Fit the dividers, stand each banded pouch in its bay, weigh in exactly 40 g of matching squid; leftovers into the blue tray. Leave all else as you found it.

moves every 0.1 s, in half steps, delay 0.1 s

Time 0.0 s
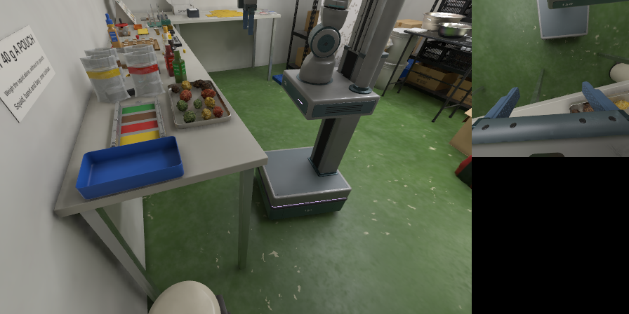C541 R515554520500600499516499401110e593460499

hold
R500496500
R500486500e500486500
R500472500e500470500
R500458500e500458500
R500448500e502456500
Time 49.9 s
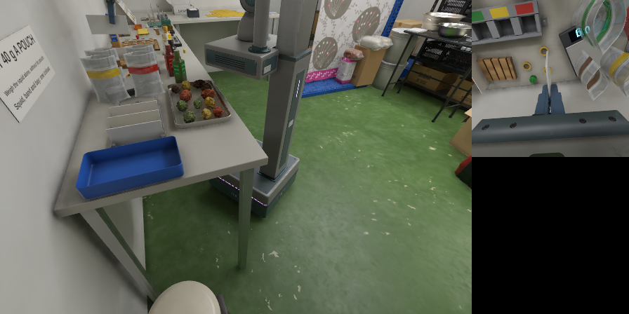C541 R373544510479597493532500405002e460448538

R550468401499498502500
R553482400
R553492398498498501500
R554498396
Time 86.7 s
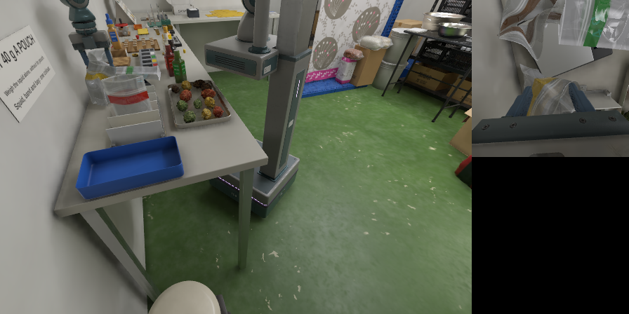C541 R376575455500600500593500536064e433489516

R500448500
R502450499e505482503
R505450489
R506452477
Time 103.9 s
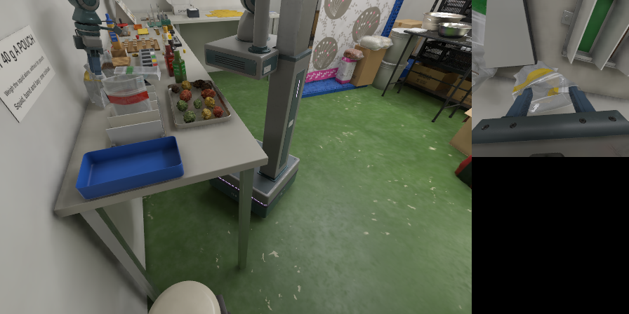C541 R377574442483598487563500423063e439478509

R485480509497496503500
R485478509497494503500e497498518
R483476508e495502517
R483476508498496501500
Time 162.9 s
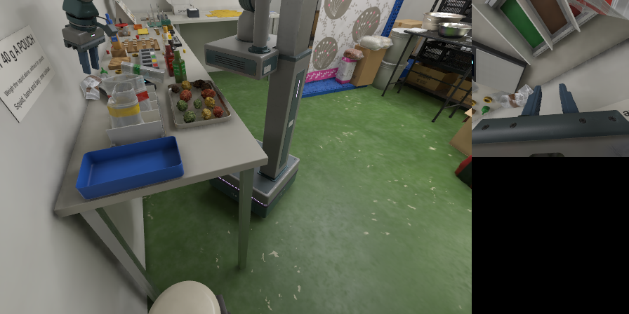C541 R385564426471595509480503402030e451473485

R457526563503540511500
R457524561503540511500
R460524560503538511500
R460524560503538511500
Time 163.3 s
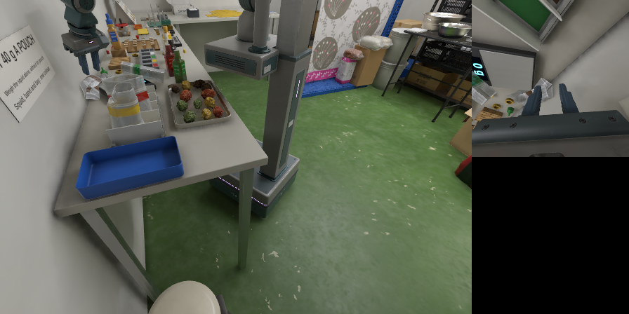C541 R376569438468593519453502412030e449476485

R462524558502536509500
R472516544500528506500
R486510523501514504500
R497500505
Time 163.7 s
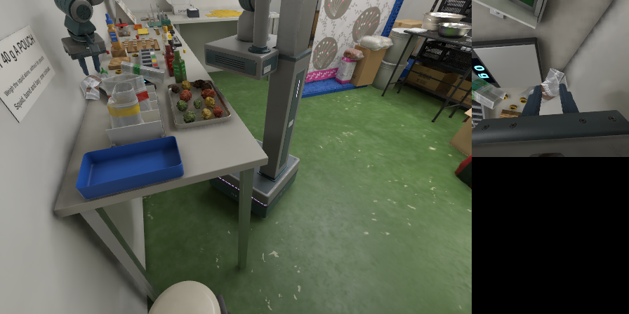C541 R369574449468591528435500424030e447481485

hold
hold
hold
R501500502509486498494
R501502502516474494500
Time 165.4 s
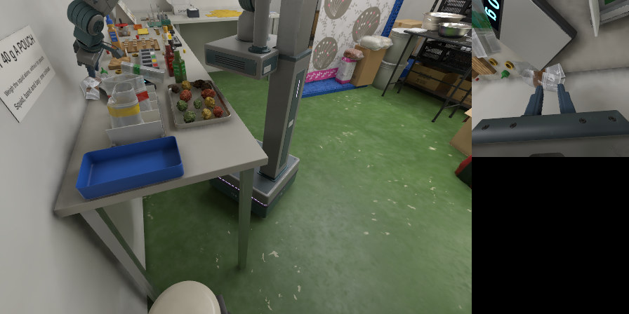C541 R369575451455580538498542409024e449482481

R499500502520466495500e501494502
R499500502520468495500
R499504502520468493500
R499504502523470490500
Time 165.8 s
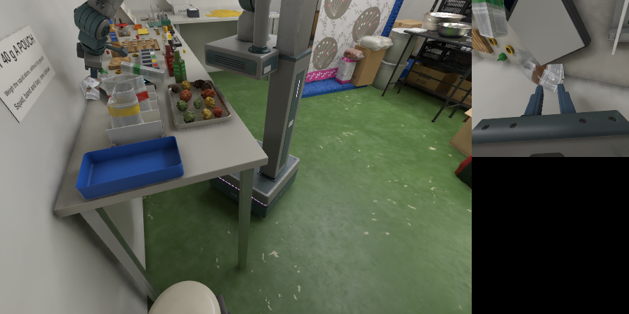C541 R369576451449577539521555419024e449481481

R499504502526472488500
R499506504526472486500
R499508504526474486500
R499508504526474486500
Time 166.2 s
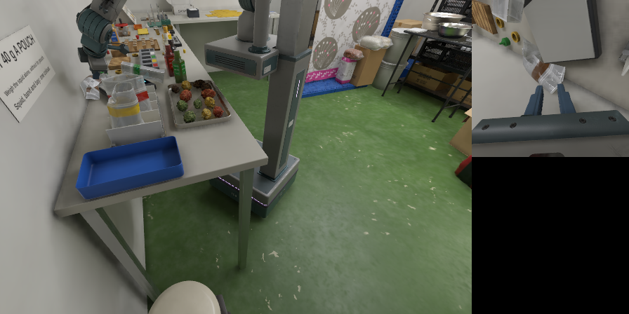C541 R369577452447574541541565436024e449482480

R498506501526474486500
R498504501526474486500
R498506501526474486500
R498508501526474486500
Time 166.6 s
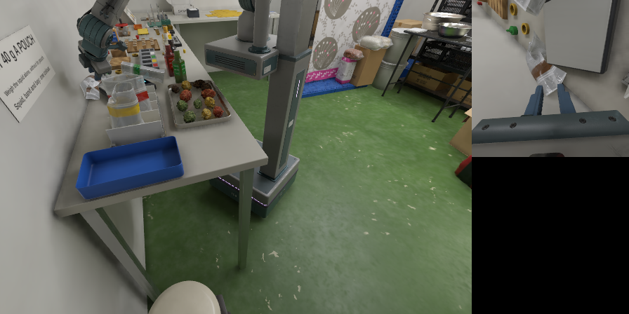C541 R369578452446572544558570458024e449485479

R496508501526474486500
R496506501528474487500
R496506501528474487500
R496506501526474486500
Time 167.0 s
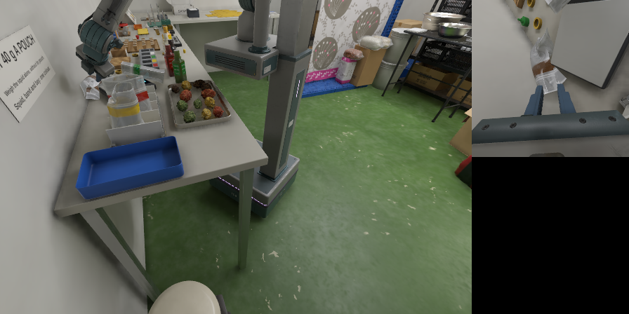C541 R368579452445569547569569480024e448488478

R496506501526474486500
R496506501526474486500
R496506501527474484500
R496506501527474484500
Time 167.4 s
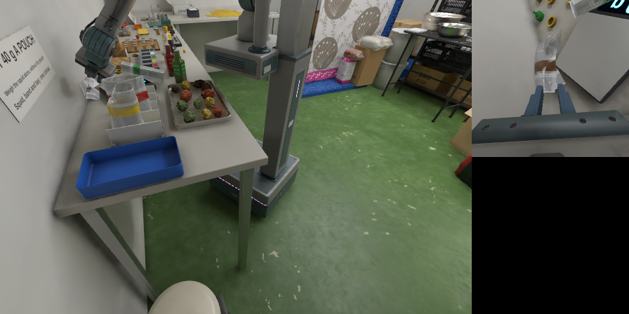C541 R367581452442565549578562510024e448491476

R496508501526474486500
R496508501526472486500
R494506500526472486500
R494506500526474486500e496510501
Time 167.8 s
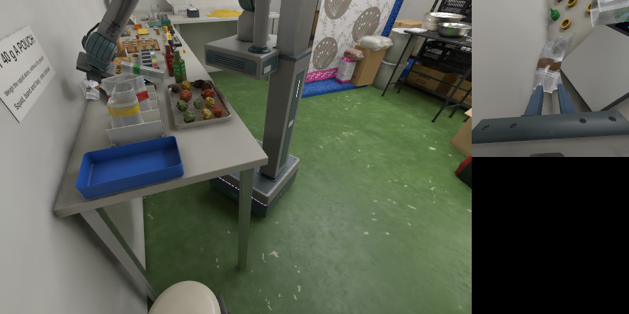C541 R366583452439562550579549536024e448493475

R496506499526474486500
R496508499526474486500
R496506499526474486500
R496506499526474486500
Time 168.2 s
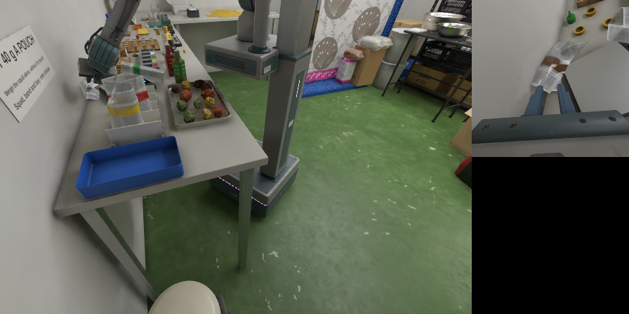C541 R365584452436559549574533558024e447494475

R494506500526474486500
R494506500526474486500
R496508499526474486500
R497508497526474488500
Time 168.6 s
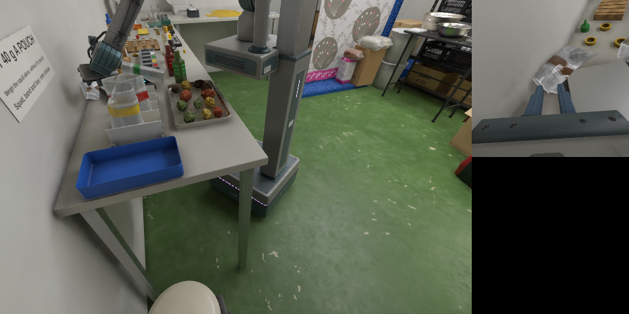C541 R363585452432556548564513576024e447495474

R499504498517484492500
hold
hold
R499500502500500500500
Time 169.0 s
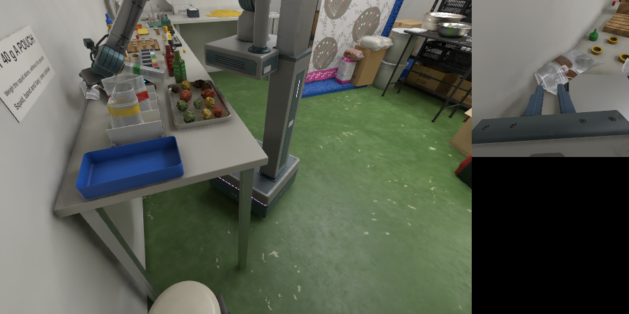C541 R363586452430555546555500584024e448496474

hold
hold
R496508501
R489518501
R484522506
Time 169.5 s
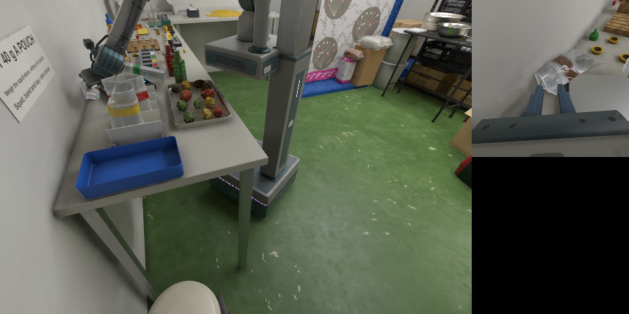C541 R362587452430555546555500584024e447496474

R480518511
R479516515
R479516515500500500497
R489508512
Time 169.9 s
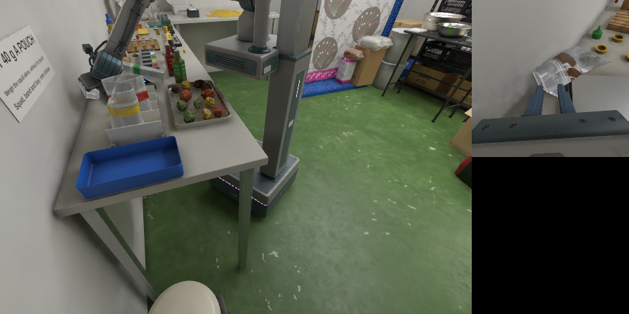C541 R359591454430555546555500584023e446501474

R500502508500500500497
R506500508
R504500507500498500497
R503500505
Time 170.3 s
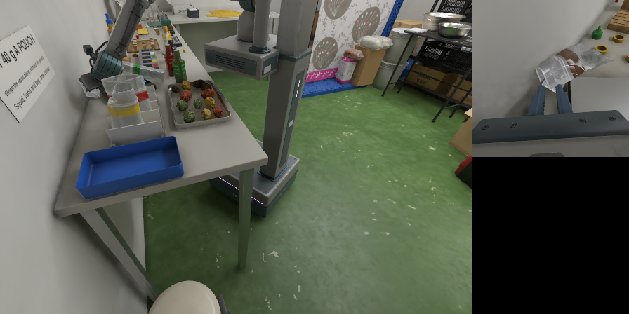C541 R358592456430555546555499584015e445502475

R502498501500500500497
hold
R500500500500500500497
hold
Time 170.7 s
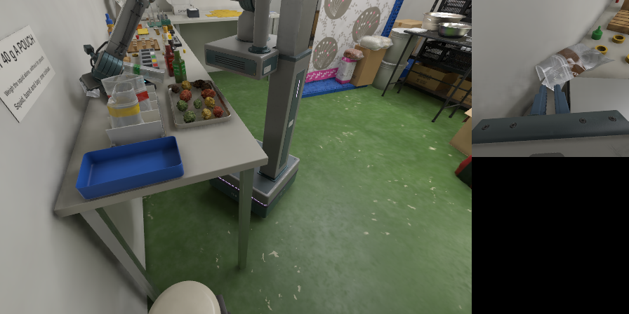C541 R358592456430555546554499584009e445501475

R500500500500500500497
hold
hold
hold
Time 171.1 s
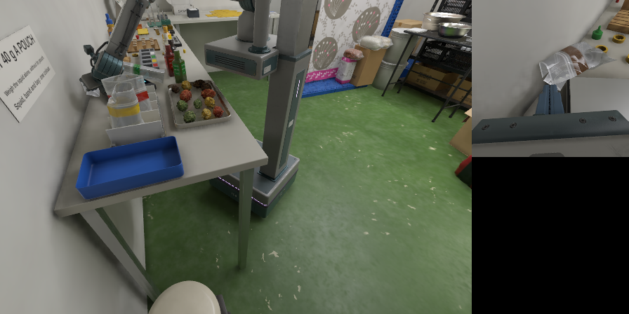C541 R358592456430555546554499584001e445501475

hold
hold
hold
hold
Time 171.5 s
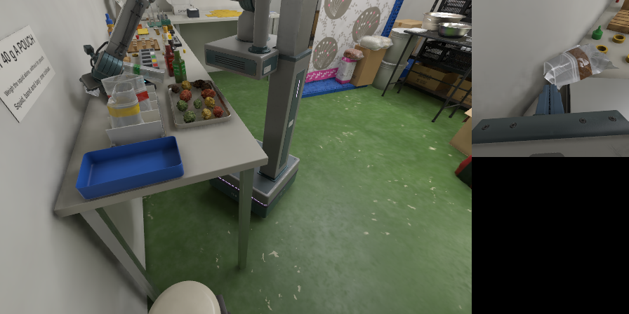C541 R358592456430555546554499584001e445501475

hold
hold
hold
hold
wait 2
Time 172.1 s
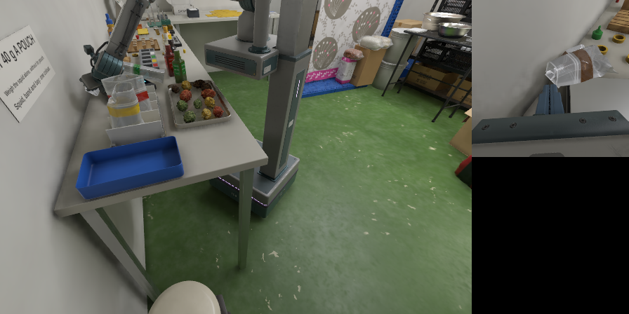C541 R358592456430555546554499584001e445501475

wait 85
R510492509500500500535
R520484518
R525480523
R524484521
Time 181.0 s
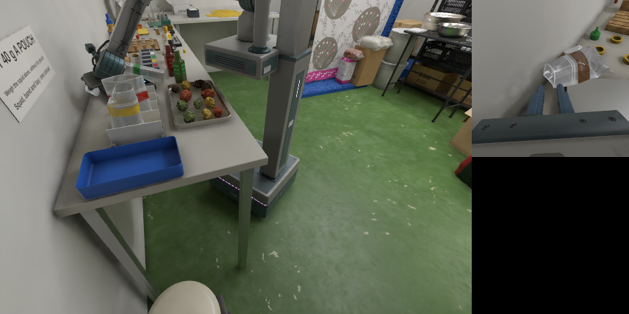C541 R359591457430555546554499584022e446498476

R515490514
hold
hold
hold
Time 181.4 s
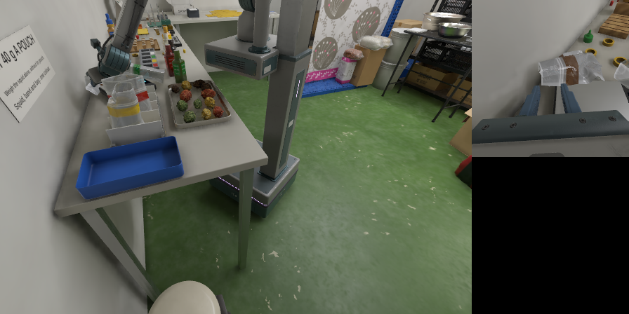C541 R363589461430555546554499584036e447493477

hold
hold
hold
R502500499
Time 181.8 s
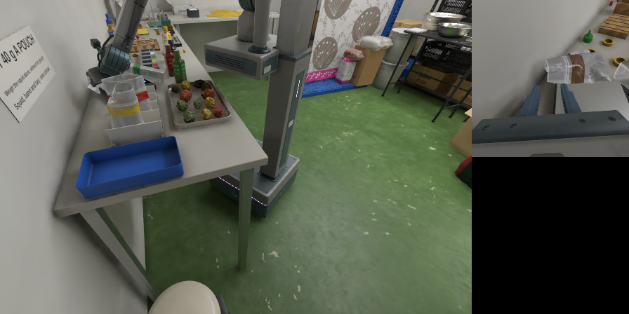C541 R363589461430555546555499584036e447493477

Re497500505
hold
hold
hold
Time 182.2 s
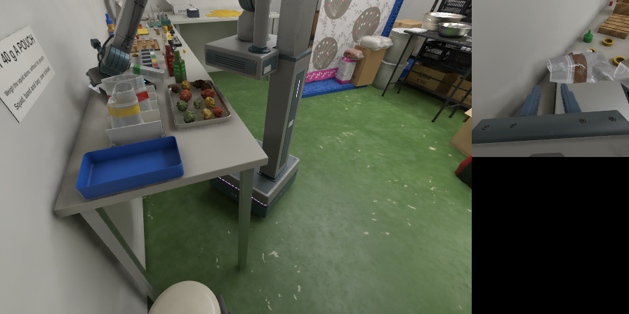C541 R364589460430555546555499584036e446493477

hold
hold
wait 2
R507482506490510491500
R513466512482518481500
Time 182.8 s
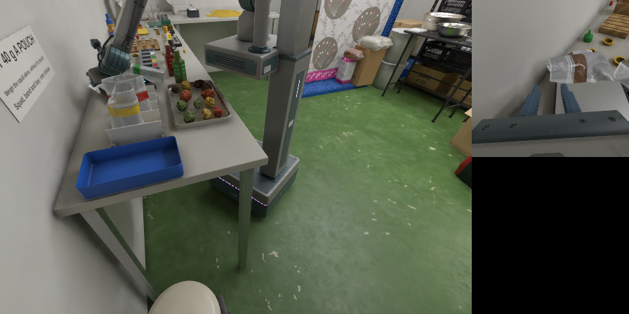C541 R364589460430555546554499584036e446493477

R516452517477522476500
R518456517479522476500
R516460519479524476500
R513464520479524476500
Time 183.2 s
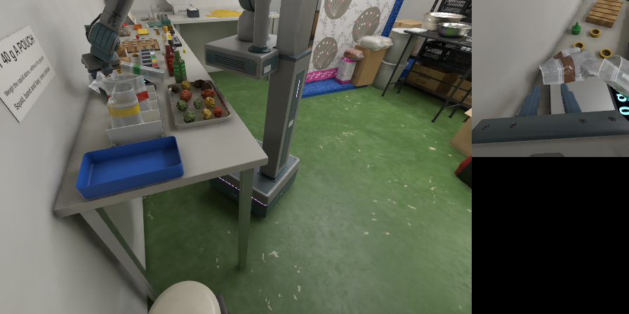C541 R367581463445570546565501576036e445484486

R509470521478526480500
R507480520479528486500
R506488518479532493500
R504490517481534495540
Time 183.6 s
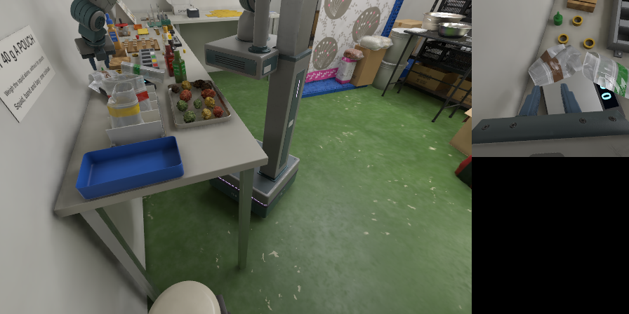C541 R369575467464583543578502562036e443480495

R504492517480536497540
R502494515480534499540
R502494517482534499518
R502494517482534497500
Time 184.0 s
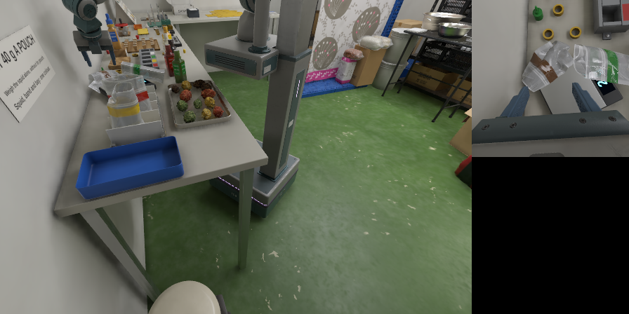C541 R369573470475589539590506543075e441479500

R499496518482534497500
R499498518480534497500
R499498518480534499500
R499498518480534499500
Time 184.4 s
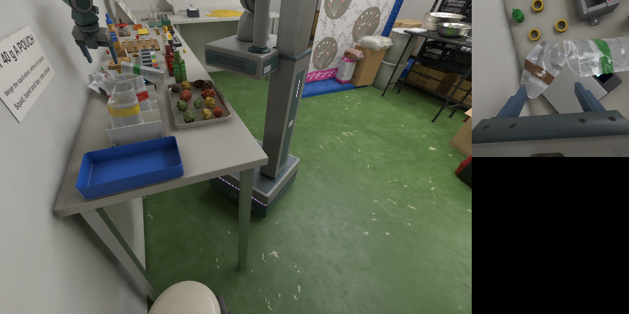C541 R369572473486594531598509516084e439479505

R499498518482534497500
R499496518482534497500
R497496518480534497500
R497496518480536499500
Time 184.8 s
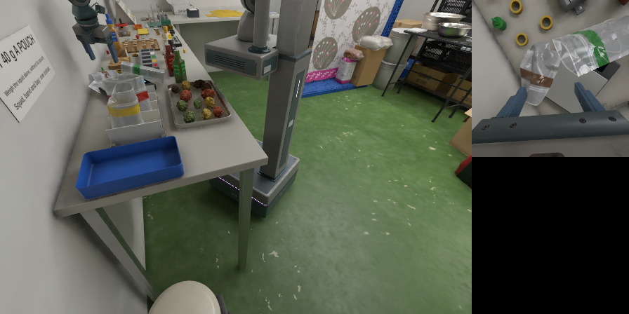C541 R369572476493597522599509494084e438478511

R497496518480536499500
R500496516482534497500
R497496518482534497500
R498498516482532497500
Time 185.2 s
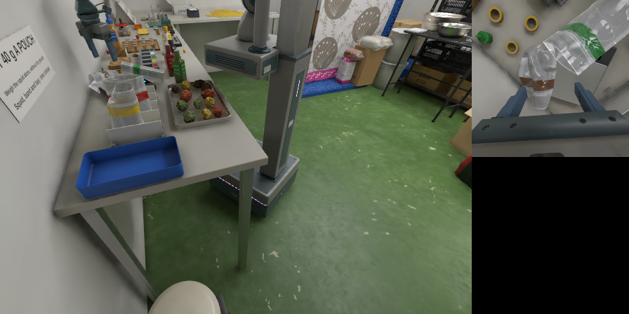C541 R369571480498600508594504466084e438477518

R497498512488520499500
hold
hold
R502500499500500500500
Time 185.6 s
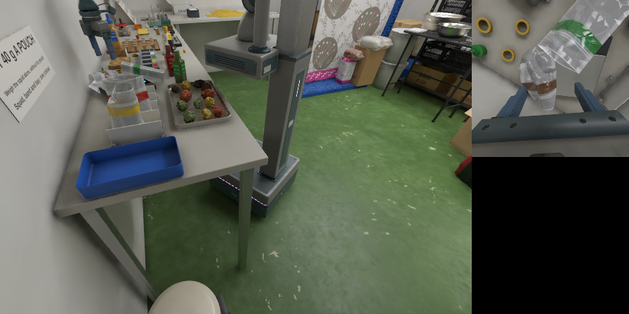C541 R368571483500600500587500452084e438476523

R502500501
R498504501500500500526
R483522502500492500500
R468542502500486500500
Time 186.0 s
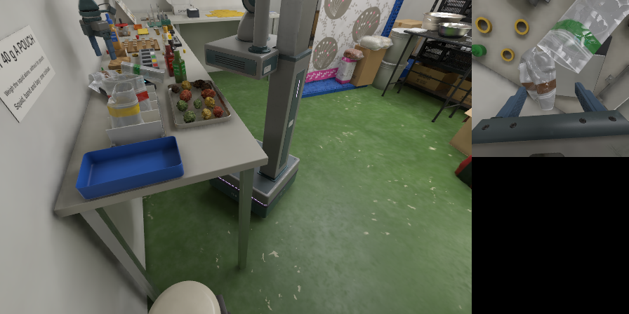C541 R368571483500600500587500452099e438476523

R462550505500484500500
R464546503500484500500
R479528503
R492512500
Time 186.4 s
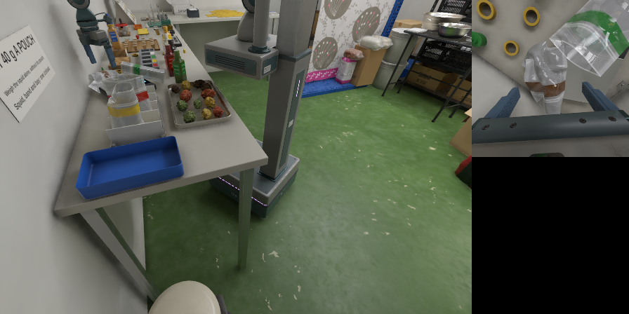C541 R361580483500600500592499461110e433487521

hold
hold
R498528501
R496558501
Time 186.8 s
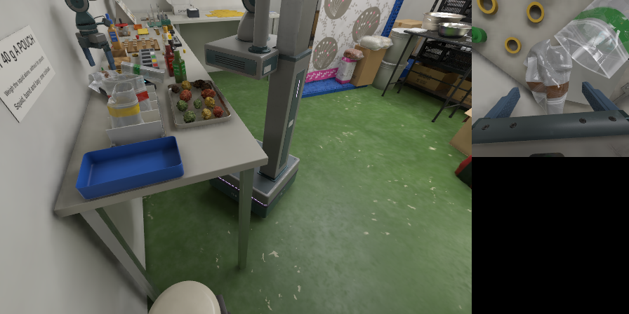C541 R360581483500600500593500462110e432489521

R496574501
R496564501
R499538502
hold
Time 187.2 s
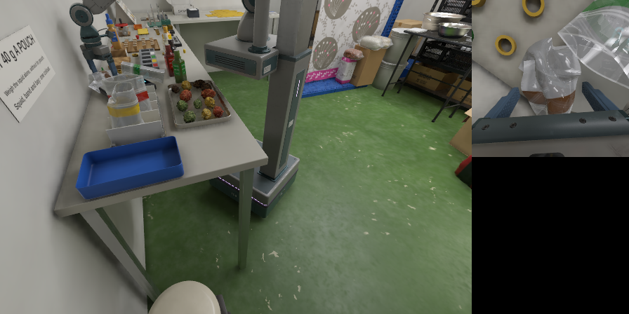C541 R359593483500600500593499462110e430497520

R500500500
R500500500500500500476
R500500500
hold
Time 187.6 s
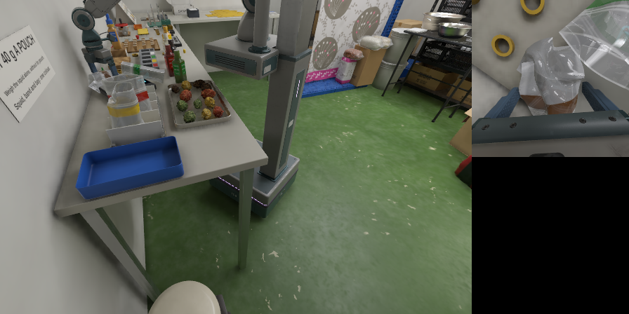C541 R359595483500600500593500462110e429498520

hold
hold
hold
R500500500500500500495
hold
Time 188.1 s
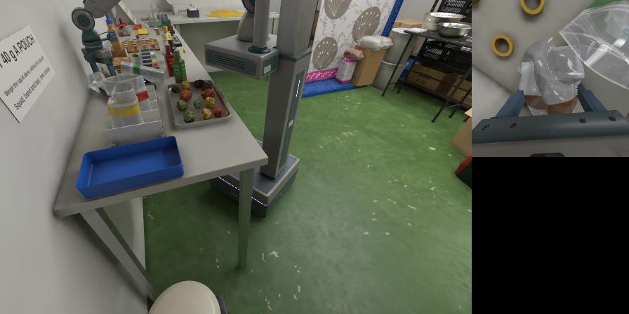C541 R359595483500600500593500462086e429498520

R502490501500492500500
R502474499500478500500e503488513
R501460496498468501500
R501456496496464501500
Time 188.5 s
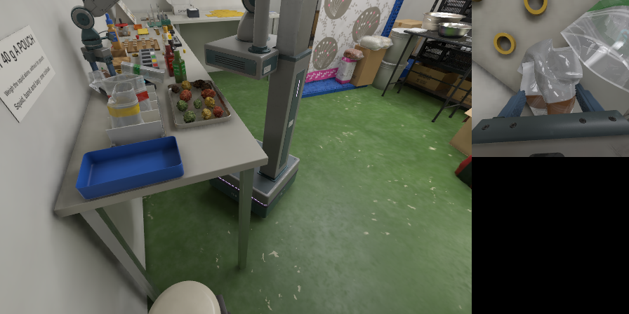C541 R359594483500600500594500466081e430497520

R502454494492464500500
R504454491488466497500
R504452491486466496500
R507452489486466498500
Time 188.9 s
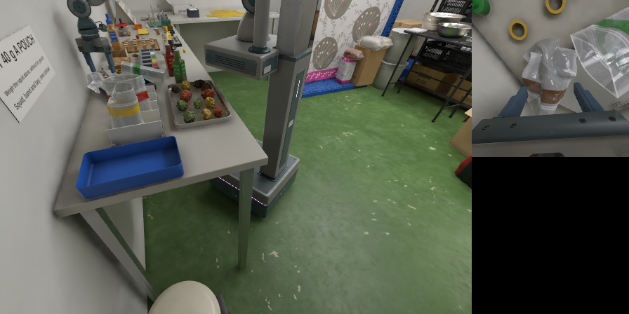C541 R360584482501600495600499493081e431493525

R507452489486466498500
R507452489486468496500
R504462493490476497500
R503482497494488498500
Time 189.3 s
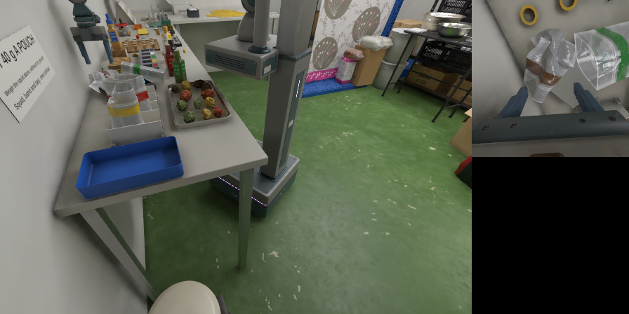C541 R361574479505599486598498517081e431490529

hold
hold
R500500500500500500500
hold
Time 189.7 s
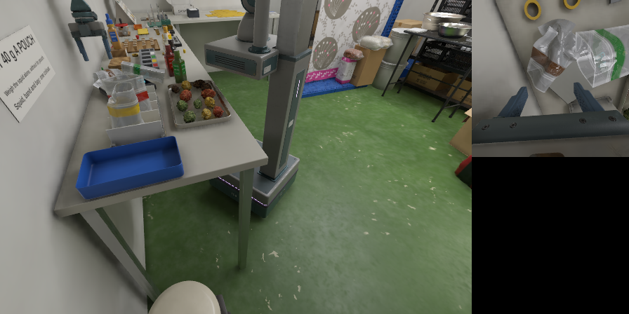C541 R361572479506598483597498523081e431490530

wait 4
R500500500500502500475
R501504496503512505500
R500508492508526510500
R501510488509532513500
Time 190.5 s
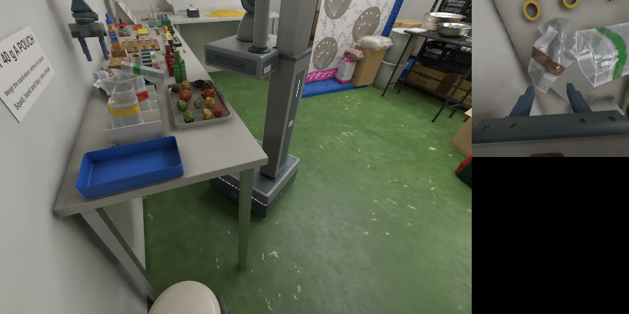C541 R361572479505599484598498520056e432489530

R501512488509534513500
R501512490509534513500
R501510490510534511500
R501510488510532511500
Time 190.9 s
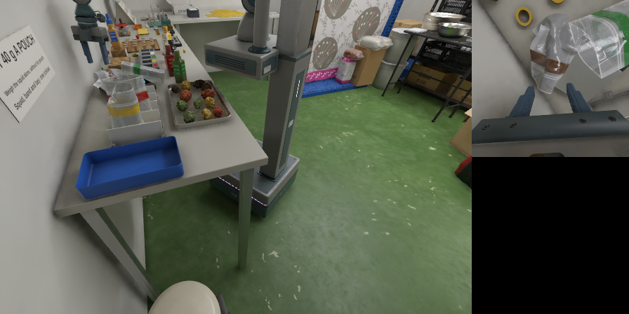C541 R361575476492599492599508493056e434483526

R501510488509532513500
R501510490509534513500
R503508490509534513500
R501510490509534513500
